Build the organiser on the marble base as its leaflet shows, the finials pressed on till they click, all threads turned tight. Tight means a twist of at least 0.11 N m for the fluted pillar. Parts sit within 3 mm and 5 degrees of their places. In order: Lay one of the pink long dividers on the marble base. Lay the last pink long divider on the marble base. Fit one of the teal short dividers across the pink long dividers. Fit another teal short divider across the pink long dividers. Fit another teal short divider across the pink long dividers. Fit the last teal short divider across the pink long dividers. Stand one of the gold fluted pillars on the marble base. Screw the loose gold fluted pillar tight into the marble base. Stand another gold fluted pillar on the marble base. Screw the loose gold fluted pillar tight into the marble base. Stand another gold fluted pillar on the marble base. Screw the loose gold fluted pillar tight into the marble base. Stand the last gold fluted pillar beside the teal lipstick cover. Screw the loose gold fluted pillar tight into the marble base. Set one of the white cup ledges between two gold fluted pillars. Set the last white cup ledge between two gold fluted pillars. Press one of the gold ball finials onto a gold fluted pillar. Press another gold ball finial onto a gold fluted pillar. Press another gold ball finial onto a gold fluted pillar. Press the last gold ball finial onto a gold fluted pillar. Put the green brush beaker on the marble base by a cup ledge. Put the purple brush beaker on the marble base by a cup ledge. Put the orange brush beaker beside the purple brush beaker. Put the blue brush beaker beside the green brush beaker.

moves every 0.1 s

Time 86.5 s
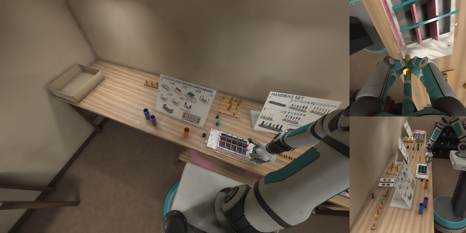C556 R628700309500600500599500485014t500484646i515495646m509512646r491512647l486496647e595545279

R499500500500553500500
R499500500500553500500
R499500500500552500500t500512494i484503491l516503491
R499500500500552500500
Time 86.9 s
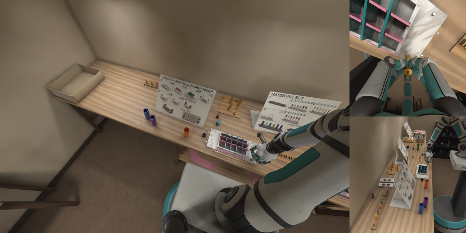C556 R628700309500600499559500420014t500485646i515495646m509512646r491512647l486496647e595545280

R499500500500553500500
R499500500500553500500
R499500500500553499500
R499500500500553499500
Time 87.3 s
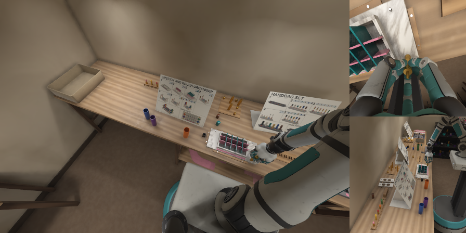C556 R628700309500600499494499400014t500485646i515495646m509512646r491512647l486496647e595545280

R499500500500552500500
R499500500500539500500
R499500500500518500500
hold
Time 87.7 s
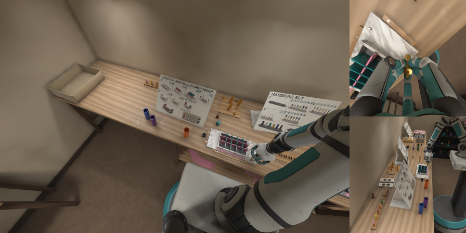C556 R628700309499600500443499418014t500485647i515495647m509512646r491512647l486495647e595545280

hold
Rt500509495i488503494m494493495r505490494l511502494
R499500500500499500500t500503499i496501499m498498499r501497499l503501499
R499500500500495500500t500499500i501500500m500501500r500501500l499500500
R500500499500489500500
R500500499500472500500t500499499i500499499m500500499r499500499
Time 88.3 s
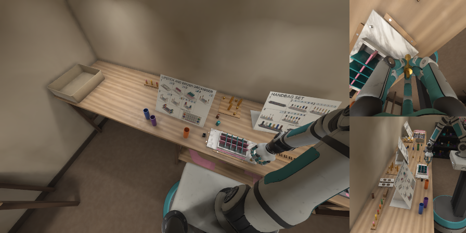C556 R628700309500600499449499414017t500483647i517495647m510514647r491513647l484495647e595545280

R500500500501456500500i500499499m501500499r499501499l499500499
R500500500501448500500t500497500i503498500m503502500r498503500l497499500
R500499499500447500500t500495501i505498500m504504500r496506500l494498500
R500499499500447500500t500496500i504498500m504504500r497504500l495498500
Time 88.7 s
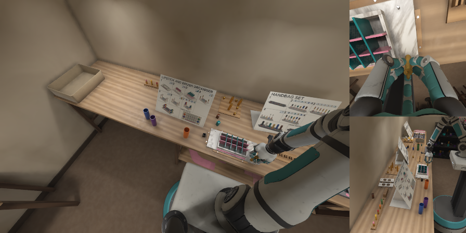C556 R628700309500600499518500402024t500480647i519494647m512516646r488516647l482494647e595545280

R500499499501447500500t500498500i502499500m501502501r499502500l497499500
R500499499501447500500
R500499499500447500500
R499500499500447500500
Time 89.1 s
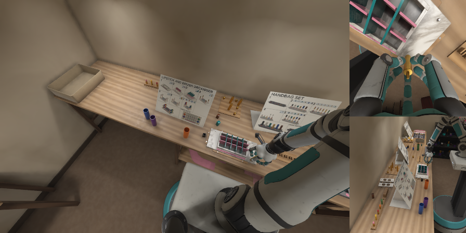C556 R628700309500600500583500444028t500478647i521493647m513518647r487518647l479493647e595545279

R499500499500447501500
R500499499500447501500
R500499499500447500500
R500499499500447500500
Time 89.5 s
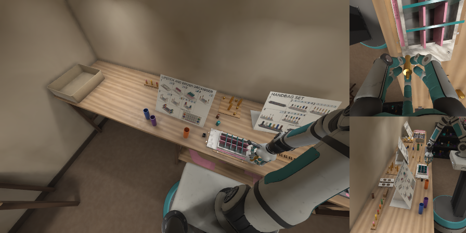C556 R628700309500600500598500520028t500478647i521493647m513518647r487518647l479493647e595545280

R500499499500447500500
R500499499501447500500
R499500499501447500500
R500500499500447500500
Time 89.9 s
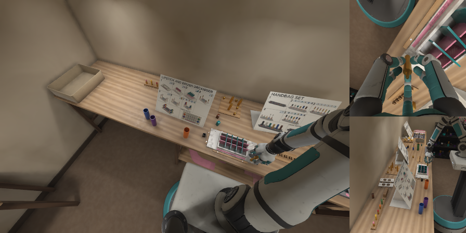C556 R628700309500600500555500584028t500478647i521493647m513518647r487518647l479493647e595545279

R500499499500447500500
R500499500500447500500
R499499499500447500500
R499499499500447500500
